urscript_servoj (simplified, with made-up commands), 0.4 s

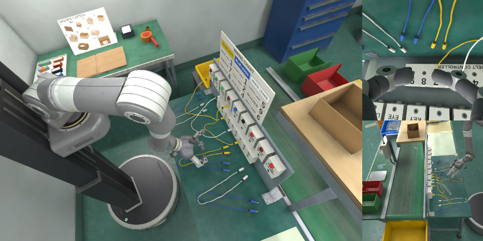R joints 50 70 11 128 11 -68 -93, 474 -249 889, 62 -28 -73, 38 93 -3, 25, tips 0 -25 158, 30 112 167, 0 23 160, -30 116 164. Torso joints 989. Base. Camera 286 -576 1781, 17 53 -83, 87 -48 -13
servoj([0.8665, 1.2198, 0.1938, 2.2414, 0.1854, -1.1821, -1.6224])
rq_move(213)
set_thumb([0.000, -0.025, 0.158])
set_index([0.030, 0.112, 0.167])
set_middle([0.000, 0.023, 0.160])
set_ring([-0.030, 0.116, 0.164])
set_torso([0.989])
set_base([0.000, 0.000, 0.0000])

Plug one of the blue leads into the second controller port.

servoj([0.9996, 1.3364, 0.2132, 2.0763, 0.0554, -1.1753, -1.4991])
rq_move(198)
set_thumb([0.000, -0.029, 0.158])
set_index([0.030, 0.124, 0.157])
set_middle([0.000, 0.028, 0.160])
set_ring([-0.030, 0.125, 0.157])
set_torso([0.986])
set_base([0.000, 0.000, 0.0003])
